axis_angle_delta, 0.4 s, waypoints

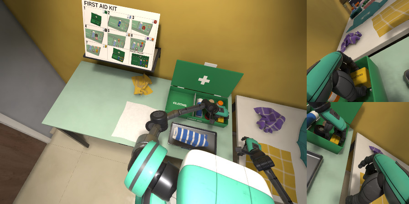R 447 -189 144, 8 1 -100, 99 9 8, 54, tips 14 0 124, 15 93 126, 6 44 74, -10 40 66, -21 39 60. L 611 -50 47, 13 -23 -96, -46 85 -26, 24, tips 15 -18 124, 15 -70 125, 6 -45 62, -10 -43 56, -22 -42 51. Base. Camera -21 173 1019, 43 22 -87, 53 -85 5

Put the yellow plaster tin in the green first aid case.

right position: 0.0 0.0 0.0; gripper: 5.3; thumb: 0.0 0.0 0.0; index: 0.0 0.0 0.0; middle: 0.0 0.0 -0.1; ring: 0.0 0.0 0.0; little: 0.0 0.0 0.0
left position: 0.0 0.0 -1.0; rotation: 0.92 0.29 -0.28 0.1; gripper: 0.8; thumb: 0.1 -1.6 -0.3; index: 0.2 1.5 -0.4; middle: 0.0 0.1 0.1; ring: 0.0 0.0 0.0; little: 0.0 0.0 0.0
base: 0.0 0.0 0.0
